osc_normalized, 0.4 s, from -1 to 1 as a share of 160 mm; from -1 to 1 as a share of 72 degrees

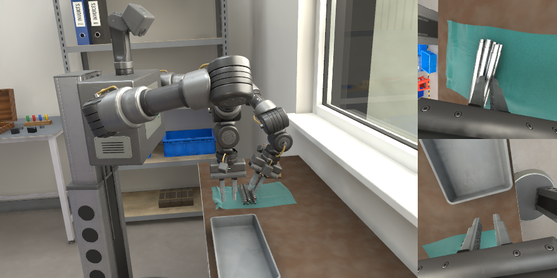R 398 -162 87, 0 0 -100, -99 -13 0, 24. L 481 15 33, -47 -6 -88, 87 11 -48, 11. Base. Camera 447 -1153 581, -10 95 -29, 99 9 -5

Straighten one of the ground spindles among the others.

[0.000, 0.000, 0.000, 0.000, 0.000, 0.000, 0.57, -0.028, -0.004, -0.024, 0.000, 0.001, 0.000, 0.53, 0.000, 0.000, 0.000]
